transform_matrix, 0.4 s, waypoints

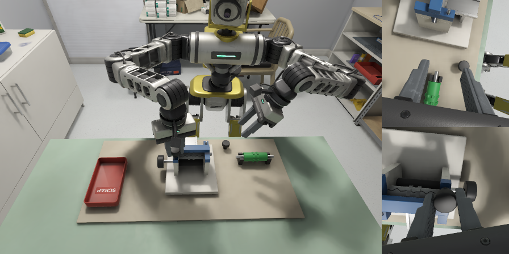R 520 -170 984, 0 0 -100, 38 -93 0, 28. L 446 41 1021, 3 -50 -87, -100 -6 0, 44. Camera 932 -114 1498, -71 -2 -71, -4 100 2
right matrix: 0.925 0.379 0.000 0.520 0.379 -0.925 -0.003 -0.170 -0.001 0.002 -1.000 0.984; gripper: 0.028
left matrix: 0.056 -0.998 0.028 0.446 -0.864 -0.062 -0.499 0.041 0.500 0.004 -0.866 1.021; gripper: 0.044

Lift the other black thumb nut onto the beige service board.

right matrix: 0.327 0.945 0.002 0.520 0.945 -0.326 -0.002 -0.170 -0.001 0.003 -1.000 0.984; gripper: 0.000
left matrix: 0.055 -0.998 0.028 0.446 -0.865 -0.062 -0.498 0.041 0.499 0.003 -0.867 1.021
